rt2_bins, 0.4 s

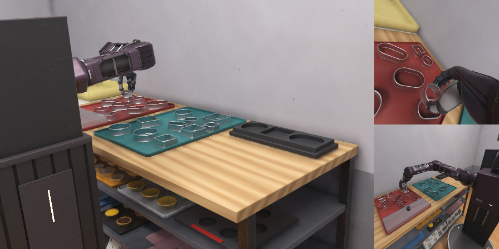R 364 -599 98, 1 0 -100, 29 -96 0, 38, tips 13 14 105, 20 65 106, 5 64 105, -8 34 48, -18 34 44. Base. Camera -1025 314 428, 71 -64 -29, -68 -73 -5

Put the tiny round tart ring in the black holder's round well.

0 70 98 128 128 128 69 181 128 128 128 128 128 128 128 128 128 127 129 127 128 129 127 128 128 128
